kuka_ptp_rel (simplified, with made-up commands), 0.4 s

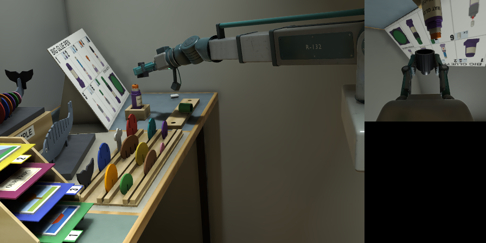R joints 38 83 110 110 57 -24 -53, 786 -479 163, 90 -27 -34, 34 93 15, 39. Torso joints 681. Base. Camera 259 1172 540, 22 -92 -32, -98 -21 -7

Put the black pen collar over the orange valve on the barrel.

PTP_REL {A1 -0.29, A2 -2.72, A3 5.2, A4 5.2, A5 20.96, A6 -3.30, A7 -27.28}
GRIP(29.3)
